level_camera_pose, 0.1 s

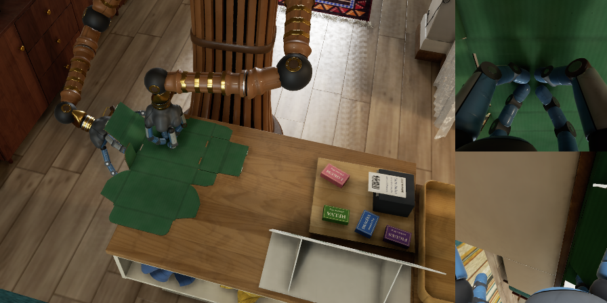R -329 1336 1075, 89 39 -25, 7 -65 -76, 195, tips 0 -137 159, 137 0 162, 0 139 161, -138 0 162. L -203 1253 1045, 1 100 0, 87 -1 49, 16, tips 0 20 174, 16 0 173, 0 -15 173, -24 0 173. Base. Camera 2119, 1 78 62, 100 -1 0
R418834519589539475507435424195t500500500i500500500m500500500r500500500 L449813511501600500587499549016t500500500i500500500m500500500r500500500 B500500500

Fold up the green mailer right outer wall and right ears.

R418841519589539475507435424195t500501500i501500499m500498500 L449815511500600500587500549000t500493498i492500496m500508496r507500497
